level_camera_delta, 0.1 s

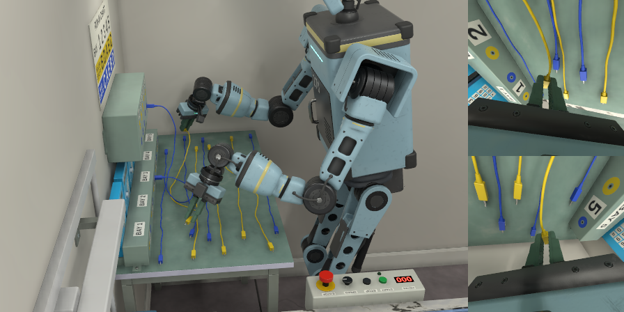R -211 898 2012, -40 87 29, -81 -18 -56, 11. L -144 917 1398, -45 86 -25, 84 31 -45, 11. Base. Camera 982, -1 46 89, 100 2 0

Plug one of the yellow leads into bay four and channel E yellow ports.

R516487498499478506489 L516495523500520508489 B500500500
